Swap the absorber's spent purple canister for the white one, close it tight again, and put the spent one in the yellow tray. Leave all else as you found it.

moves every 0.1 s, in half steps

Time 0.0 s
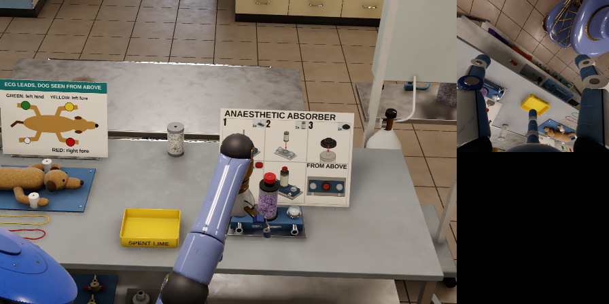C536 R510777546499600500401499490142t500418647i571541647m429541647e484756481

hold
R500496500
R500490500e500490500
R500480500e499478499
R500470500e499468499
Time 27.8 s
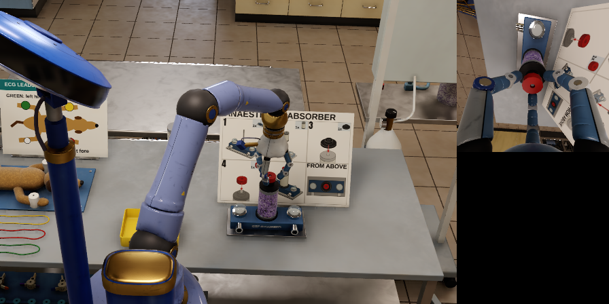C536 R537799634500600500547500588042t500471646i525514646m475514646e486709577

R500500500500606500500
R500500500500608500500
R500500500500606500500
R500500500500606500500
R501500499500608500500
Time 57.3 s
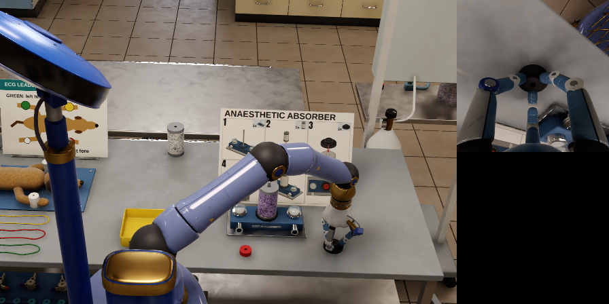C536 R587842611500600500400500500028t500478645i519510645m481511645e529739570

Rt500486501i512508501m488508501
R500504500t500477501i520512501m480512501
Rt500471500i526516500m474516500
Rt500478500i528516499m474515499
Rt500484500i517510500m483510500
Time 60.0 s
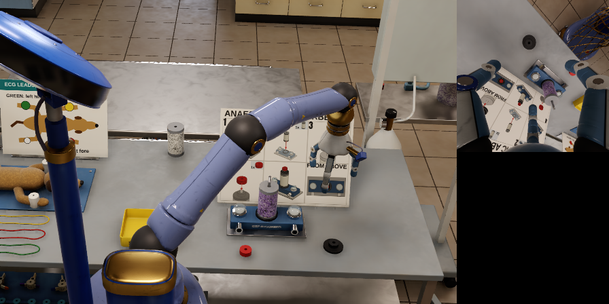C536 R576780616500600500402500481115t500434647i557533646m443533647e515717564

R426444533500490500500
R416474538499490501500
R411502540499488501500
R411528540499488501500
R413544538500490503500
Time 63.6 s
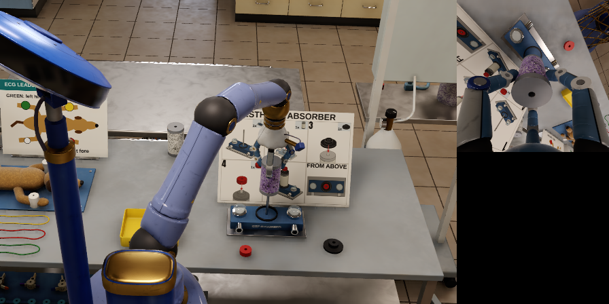C536 R537790634500600500407500463049t500465646i528516646m473515646e497707566

R500422500
R499422501
R483430506500496500500
R463442514500492500500
R433470524500486500500
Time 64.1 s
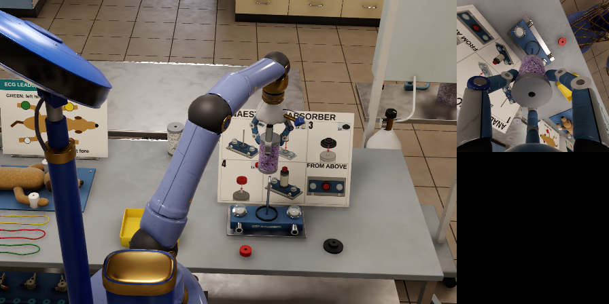C536 R533771635500600500408500461049t500465646i528516646m473515646e493704565

R411502532500482500500
R405526535500482500500
R405540535500480500500
R409550533499480501500
R412552531499482501500
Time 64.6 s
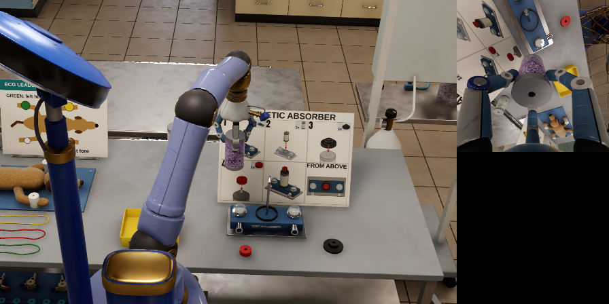C536 R508779645500600500417500445049t500465646i528516646m473515646e486703568

R415556531501482501500
R416560529501480501500
R418562528501480501500
R421566528501482501500
R425568526501482499500
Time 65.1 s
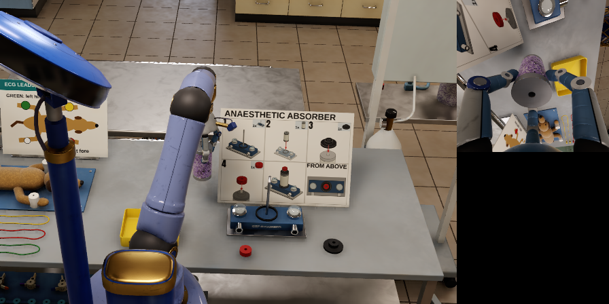C536 R485796653500600499428499430049t500465646i528516646m473515646e483707577

R426572525501480499500
R431578524501480501500
R439580521501482501500
R460578514501486501500
R479572507500490500500
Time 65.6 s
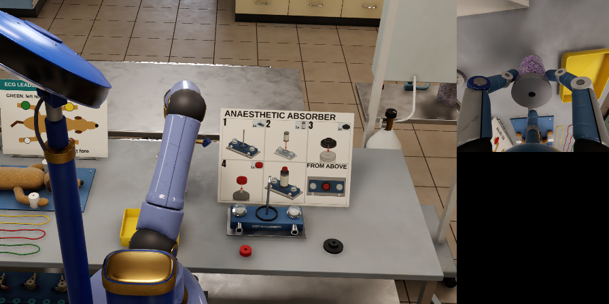C536 R468819659500600499441500419049t500465646i528516646m473515646e480717589

R493552501500494500500
R500528500
R501510499503500500500
hold
hold
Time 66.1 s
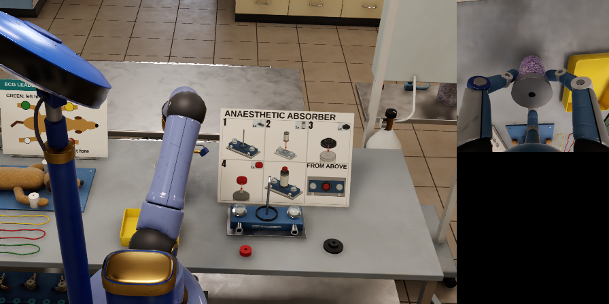C536 R467826660500600500444500417049t500465646i528516646m473515646e480720592

R500498500
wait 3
R500500500t500516495i476488490m523488489
R501502501t500507498i490495497m510494497
R503504500t500499500i500500501m500500501
Ri501500500m499500500
Rt500498500i501501500m499501500
Rt500498500i502501499m499501499
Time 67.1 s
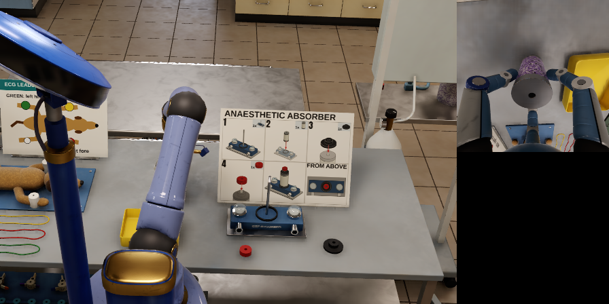C536 R467826660500600500444500417054t500463646i530517646m471516647e480720593

R500502500t500495500i504502500m496502500
Rt500490501i511506500m488507500
Rt500485501i514508501m484510500
Ri513507501
Rt500493500i508505500
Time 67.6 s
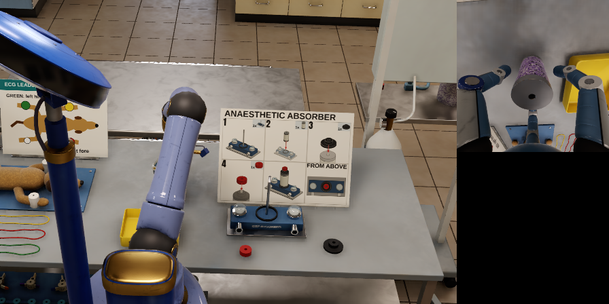C536 R467827660500600500443500417084t500449647i542524647m457525647e480720593

Rm497502500
hold
hold
R500498500
R500486500
R500468500
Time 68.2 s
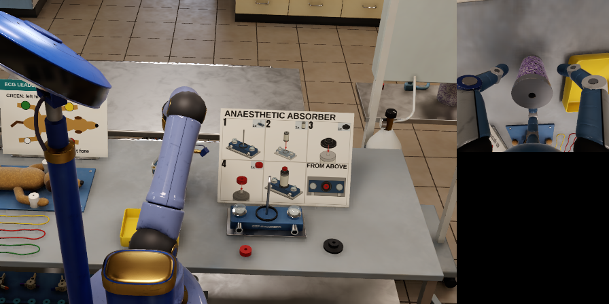C536 R467825660500600500443500417091t500447647i546527647m454527647e480719592

R500452500
R501440501
R498432516503500500500
R498426535506500500500
R495430555511500500500
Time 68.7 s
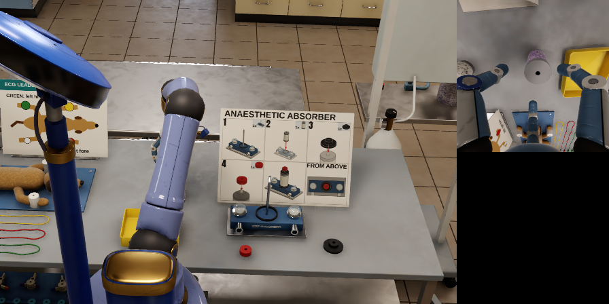C536 R466808664500600503444503418091t500447647i546527647m454527647e479715588

R494440574517498500500
R492452586520498500500
R492462592520498500500
R492470595520498500500
R492476598520500500500
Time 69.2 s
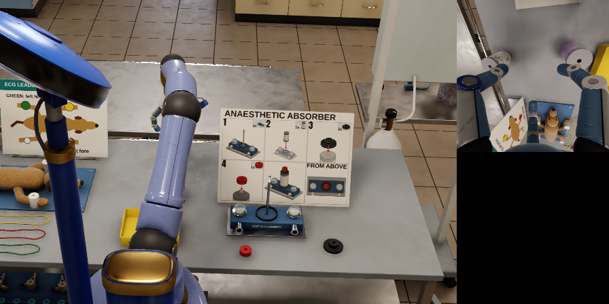C536 R465795687500598519445516418091t500447647i546527647m454527647e476722596

R491486599521500499500
R491496602523498500500
R491510596523498500500
R492528589521500499500
R492550575521500499500
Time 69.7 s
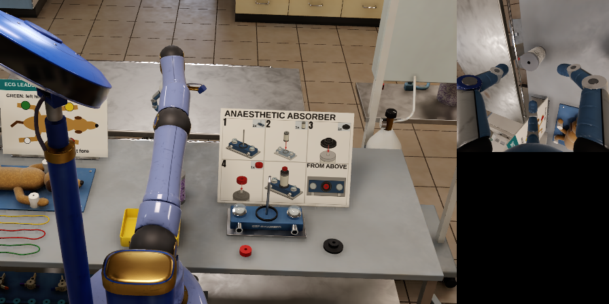C536 R462795714499593536446530422091t500447647i546527647m454527647e468745610

R495572564524498499500
R498566547521498499500
R498552530514500500500
R498530516508500500500
R500512506
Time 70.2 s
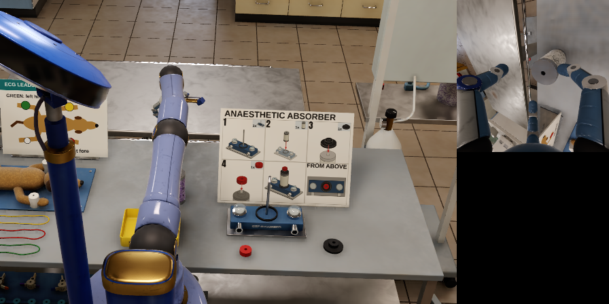C536 R461810725499587549447541426091t500447647i546527647m454527647e468754613

hold
hold
R503520494t500502500i499499500m501499500
R506538489t500505500i496497500m504497500
R504546490
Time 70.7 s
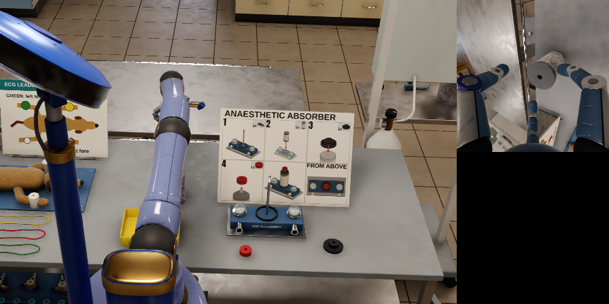C536 R462814724500587550447542426088t500449647i545526647m455526647e470752612

R501550496t500505500i496498500m504498500
R499546499t500505500i496498500m504498500
R499538499t500502500
R500520500t500509499i488493498m512493498
Rt500502500i498499500m502499500
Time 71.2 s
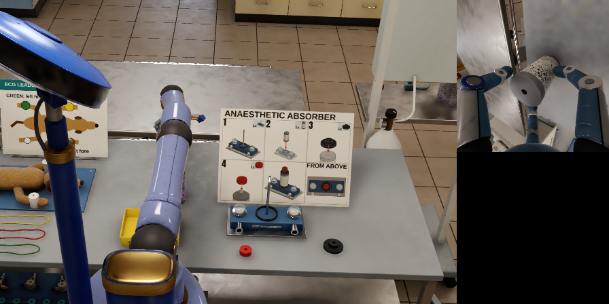C536 R462825724500587550447542426073t500455647i539522646m461522646e470754613

Rt500510498i489494498m511494498
Rt500497501i504502501m496502501
Rt500502501i499499501m501499501
Rt500498501i501501501m504498501
Ri500500501m510494500
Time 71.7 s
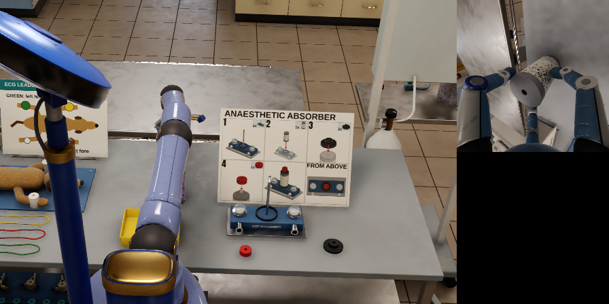C536 R462825724500587550447542426065t500459647i535520647m466520647e470755613

Rt500505499i495497499m504498499
Rt500515496i484491495m512493495
R501500499t500523493i474485489m521488490
Rt500523493i472484488m525485488
hold
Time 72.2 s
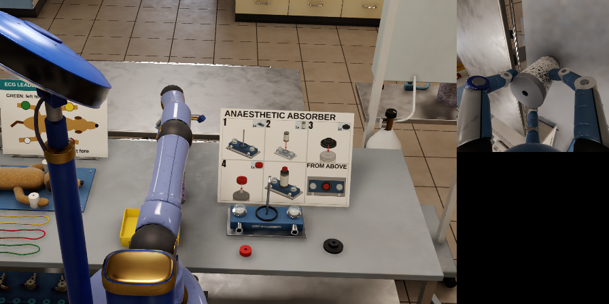C536 R462825723500587550447542426055t500464646i532519646m472517645e471754613

Rt500519494
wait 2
R500484500
R500466500
R503434497500502500500
R503404492500506500500
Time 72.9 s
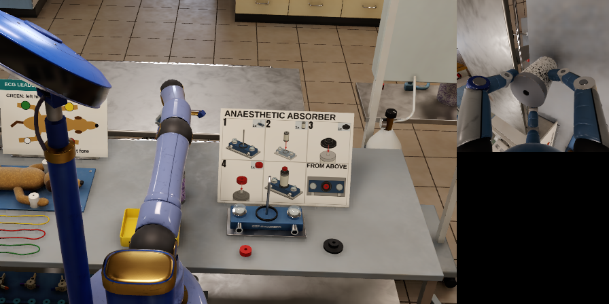C536 R462818723500587549446541427053t500465646i530519646m472517645e470751612

R507394482500510500500
R513396473500512500500
R520398461500512500500
R524404448499512501500t500519494i474486489
R529414441499512501500
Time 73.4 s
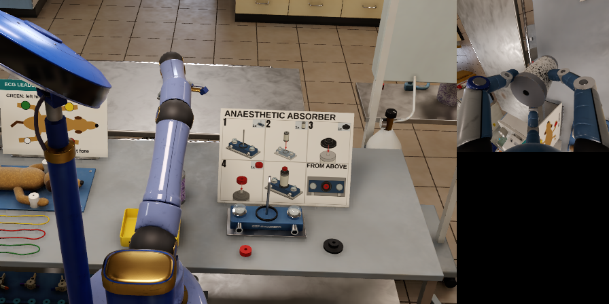C536 R467790714505587549438541433053t500465646i530519646m472517645e472731603

R533420434499512501500
R539428425497512500500
R542434420497514500500
R543444418497514500500
R547450414497512500500
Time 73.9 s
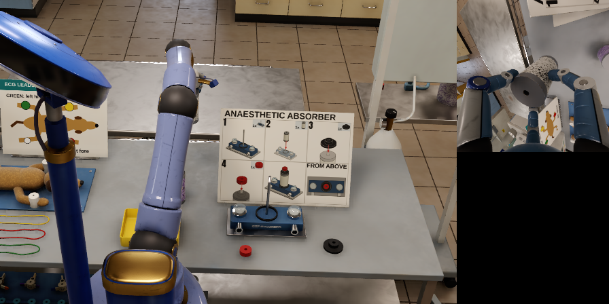C536 R477771694510587548430541441053t500465646i530519646m472517645e475710583

R550456411497512500500
R554460410497514500500
R556468411497514500500
R560472413497512500500
R563478413497512500500
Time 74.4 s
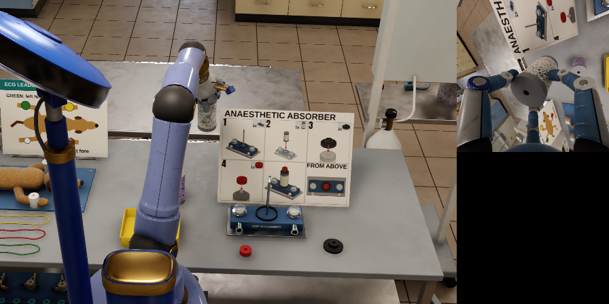C536 R492762669516587546424540449053t500465646i530519646m472517645e474697560

R567484414497512500500i474487489
R573488417497514500500
R575494420497514500500
R580502427497512500500
R584510434499512501500
